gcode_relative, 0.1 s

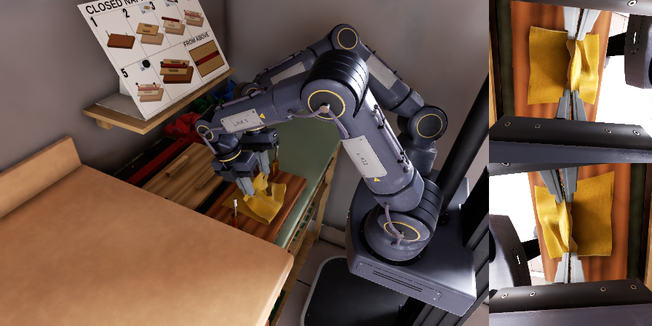R 433 108 84, -34 15 -93, 94 -2 -34, 2. L 436 211 85, -34 -15 -93, -94 2 34, 3. Base. Camera 161 797 680, 35 -71 -61, -89 -45 1

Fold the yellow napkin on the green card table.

T1 G91 G1 X5.2 Y-0.3 Z-6.0 A-0.2 B1.6 C0.1 S2.7
T2 G91 G1 X5.8 Y0.4 Z-5.7 A0.1 B1.6 C0.0 S1.7
